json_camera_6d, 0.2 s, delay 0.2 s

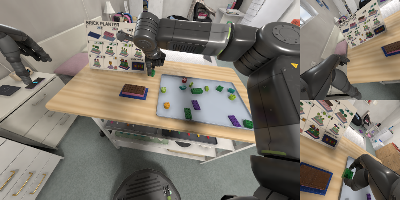R 8 -144 502, -3 64 77, 35 -71 61, 14, tips 15 27 124, 15 66 125, 7 45 63, -10 42 56, -22 42 51. L -342 -98 306, -3 64 77, 20 76 -62, 96, tips 15 12 123, 21 -106 124, 4 -106 125, -13 -107 122, -28 -104 102. Base. Head -11 40. Camera 447, 4 -64 -77
{"right": {"position": [0.008, -0.144, 0.502], "rotation": [-0.935, -0.289, 0.205, 0.353, -0.711, 0.608], "gripper": 0.014, "thumb": [0.015, 0.027, 0.124], "index": [0.015, 0.066, 0.125], "middle": [0.007, 0.045, 0.063], "ring": [-0.010, 0.042, 0.056], "little": [-0.022, 0.042, 0.051]}, "left": {"position": [-0.342, -0.098, 0.306], "rotation": [0.980, -0.132, 0.149, 0.197, 0.758, -0.621], "gripper": 0.096, "thumb": [0.015, 0.012, 0.123], "index": [0.021, -0.106, 0.124], "middle": [0.004, -0.106, 0.125], "ring": [-0.013, -0.107, 0.122], "little": [-0.028, -0.104, 0.102]}, "base": [0.000, 0.000, 0.000], "head": [-0.201, 0.701]}

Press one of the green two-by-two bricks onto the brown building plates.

{"right": {"position": [-0.058, -0.098, 0.545], "rotation": [-0.978, -0.179, 0.105, 0.205, -0.748, 0.632], "gripper": 0.000, "thumb": [0.019, 0.064, 0.108], "index": [0.022, 0.030, 0.108], "middle": [0.007, 0.044, 0.063], "ring": [-0.011, 0.042, 0.056], "little": [-0.022, 0.041, 0.051]}, "left": {"position": [-0.342, -0.098, 0.306], "rotation": [0.980, -0.132, 0.149, 0.197, 0.759, -0.621], "gripper": 0.096, "thumb": [0.015, 0.012, 0.123], "index": [0.021, -0.106, 0.124], "middle": [0.004, -0.106, 0.125], "ring": [-0.013, -0.107, 0.122], "little": [-0.028, -0.104, 0.102]}, "base": [0.000, 0.000, 0.000], "head": [-0.198, 0.701]}
